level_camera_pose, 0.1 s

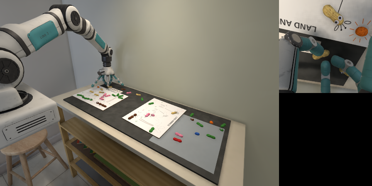R -232 425 1024, -1 100 -4, -25 4 97, 20, tips 0 -18 133, 112 -36 130, 10 15 133, -11 15 133, -111 -36 131. Base. Camera 453, 1 43 90, 100 -3 0
R442606506499600496475504597020t500500500i500500500m500500500r500500500l500500500 B500500500

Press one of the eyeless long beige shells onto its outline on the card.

R442608507499600496475504597021i502499498l497499497
